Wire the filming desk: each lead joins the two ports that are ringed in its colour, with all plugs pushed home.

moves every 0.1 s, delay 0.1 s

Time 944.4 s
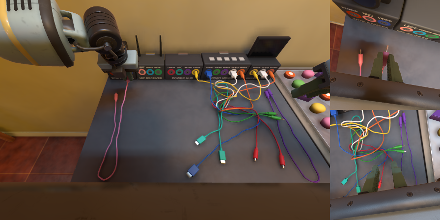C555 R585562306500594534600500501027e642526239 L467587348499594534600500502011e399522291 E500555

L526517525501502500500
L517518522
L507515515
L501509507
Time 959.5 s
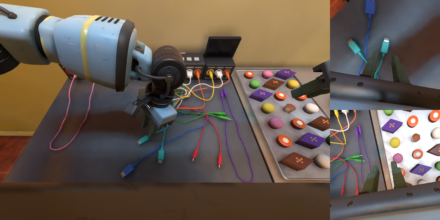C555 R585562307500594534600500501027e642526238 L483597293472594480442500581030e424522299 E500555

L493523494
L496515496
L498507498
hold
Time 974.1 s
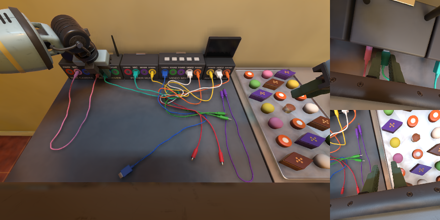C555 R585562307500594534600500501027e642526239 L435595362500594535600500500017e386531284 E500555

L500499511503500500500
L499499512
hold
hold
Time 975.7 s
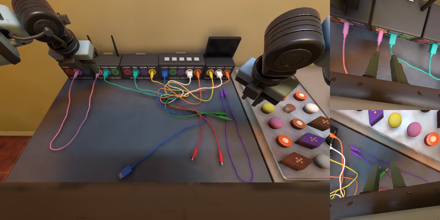C555 R561580316530594516550499413024e616516278 L428578344500593536600500500025e372524270 E500555

R475519507500537500500 L475479446499499500500e468498455
R474519508500535500500 L474479445e472501454
R473519508501531500500 L474478445e474504451
R476516507501521500500 L475480449
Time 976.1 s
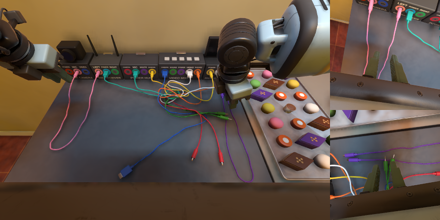C555 R550588319535594500501500400024e601519290 L417568321500593536600500501025e360524250 E500555

R482513505500510500500 L478483454498500500500
R491506504500503500500 L484486465
R497502502 L490491477
L495496488
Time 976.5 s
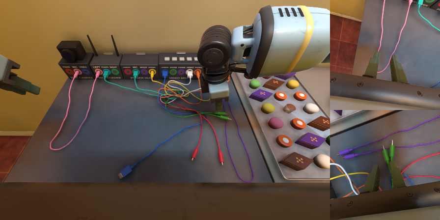C555 R545591320535594497491500400024e595522293 L410561305500594535600500501025e355528236 E500555

hold
hold
hold
R507503499500500501497
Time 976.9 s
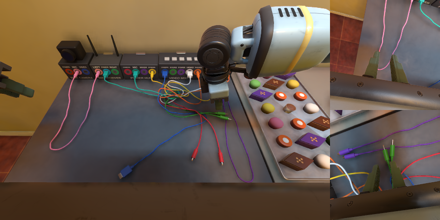C555 R545591320535594497492500400024e595522293 L410561304500594534600500501025e354528235 E500555

R514507498500499502500
R524513498501497504500
R529516498501495506500e533507482
R524518498501496505500e528508484
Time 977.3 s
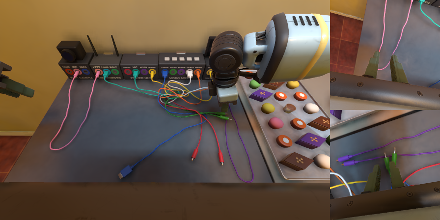C555 R556597320528596499497500400021e605525288 L410562304500594534600500501025e354528235 E500555

R515517499501498503500e515507491
R506514499500499501500
R500508501
R494505500
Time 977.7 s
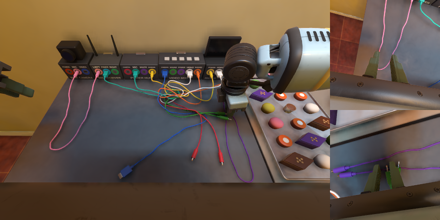C555 R558602319527596500498500400021e609527286 L410561304500594534600500501025e354528235 E500555

R490502500
R487500500
R487501500
R488503500
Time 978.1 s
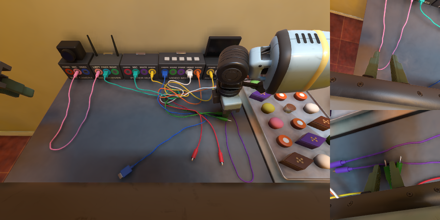C555 R553602319527596500498501400021e606527289 L410561304500594534600500501025e354528235 E500555

R490504500
R494503500
hold
hold
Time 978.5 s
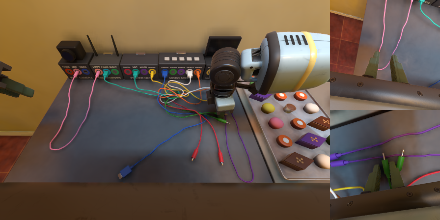C555 R550604319527596500498501400021e603528290 L410561304500594534600500501025e355528235 E500555

R501500500500500500479
hold
hold
hold
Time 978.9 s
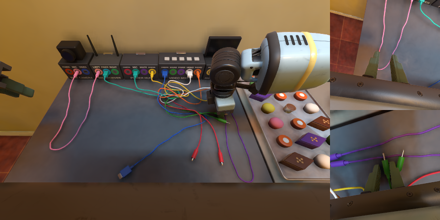C555 R551604319527596500498501400021e603528290 L410561304500594534600500501025e354528235 E500555

hold
hold
hold
hold
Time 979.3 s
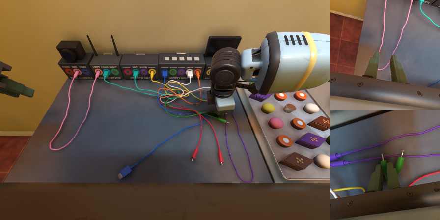C555 R551604319527596500498501400011e603528290 L410561304500594534600500501025e354528235 E500555

hold
hold
R500493500
R500483500
R500471500500497500500
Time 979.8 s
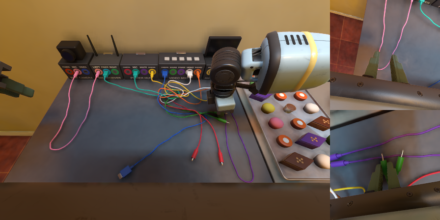C555 R551600319527596500498501400011e604527289 L410561304500594534600500501025e354528235 E500555

R499461501500493500500e502477494
R497454503500485499500
R492452507500477498500
R482459514500471497500
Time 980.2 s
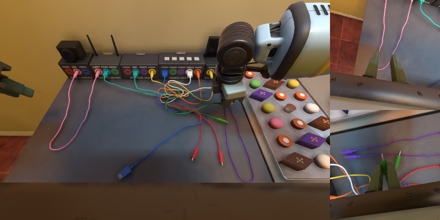C555 R550584320527596505514501401011e604517287 L410561304500594534600500501025e354528235 E500555

R472468521501468497500
R464481527501466497500e471489512
R458491530502465498500e468493513
R456497531502466498500
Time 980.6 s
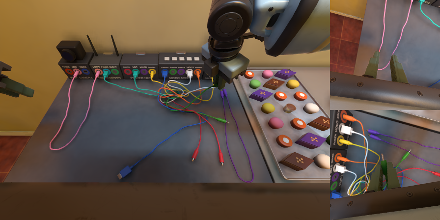C555 R537573330526595518558500419011e592512292 L410562304499594534600500501025e354528235 E500555

R456501531502466498500
R457504531503466499500
R459509532503465500500
R464519531503466500500e479514509
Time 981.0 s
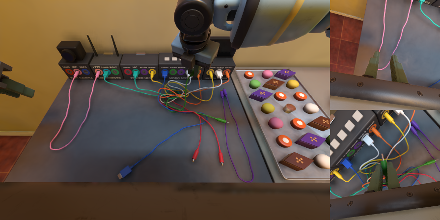C555 R518573343515594532590499457011e579516297 L410562304499594534600500501025e355528235 E500555

R471530529503469500500
R482537525503477500500
R491539520502485500500
R497532513501493501500
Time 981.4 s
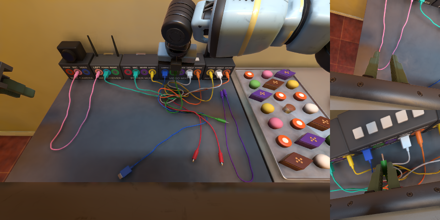C555 R507586355502592538600499496011e574525300 L410562304500594534600500501025e354528235 E500555

R499522507
R500511503500499500500
hold
hold
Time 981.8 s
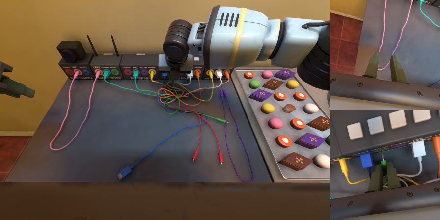C555 R507594357500592538600499501011e573529301 L410562304500594534600500501025e354528235 E500555

R501500500
hold
hold
R500500501500501500500
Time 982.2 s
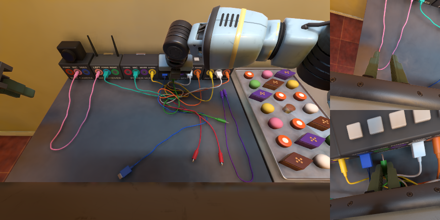C555 R507594357500592538600499500011e574529301 L410562304500594534600500501025e354528235 E500555

R501501503
R501502505
R500501506
R500500506e497497500
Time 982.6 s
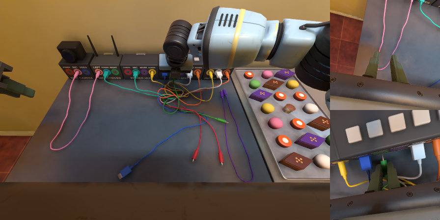C555 R507595359501592538600499500011e573530301 L410562304500594534600500501025e354528235 E500555

R500500506
R501500506
R501500507
R501500509
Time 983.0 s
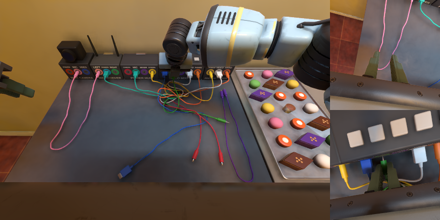C555 R507594361500593538600500500011e571529301 L410562304500594534600500501025e354528235 E500555

R501500510502501500500
R501500510
R501500512503500500500
R501500514
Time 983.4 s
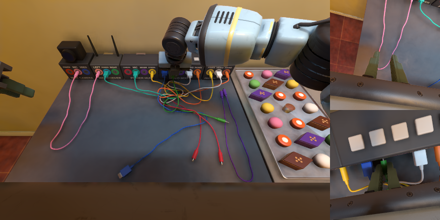C555 R507595363501593538600499500011e570530302 L410561305499594534600500501025e354528236 E500555

R501500515503500500500
R501500514
R501500515
hold
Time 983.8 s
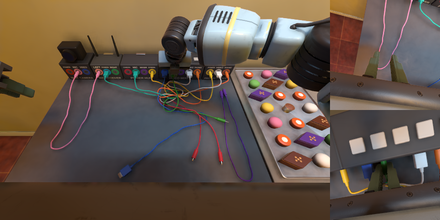C555 R507595364501593537600499500011e569531302 L410561305499594535600500501025e354528236 E500555

R501500515505501501500
hold
hold
R501500508503500501500
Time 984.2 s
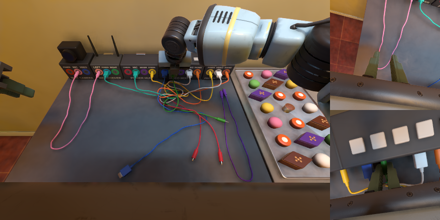C555 R507595364501593537600499500011e569530302 L410561305499594534600500501025e354528236 E500555

R501500502502500501510
R501500501501501500508
hold
hold
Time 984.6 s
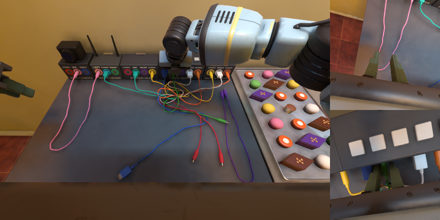C555 R507594363501593538600499499019e570530301 L410562304500594534600500501025e354528235 E500555

R499498499
R500493497
R501485493
R507475485e514482496
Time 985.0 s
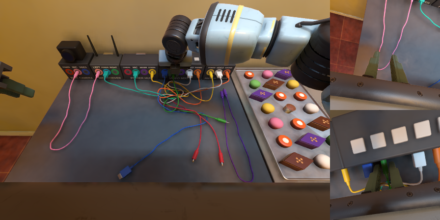C555 R508590361501592538600499499019e572528301 L410562304500594534600500501025e354528235 E500555

R516469478e526476492
R530472473
R541480469499499500500
R547484467
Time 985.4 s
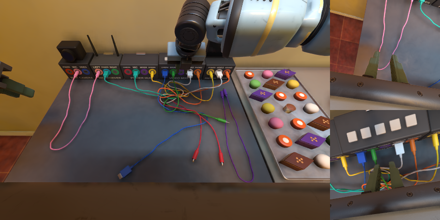C555 R519580351501592539600500500019e587520296 L410561304500594534600500501025e355528235 E500555

R549486467498500500500e551490475
R549487467e549491471
R549487467e549495467
R550488467498499500500e548499463
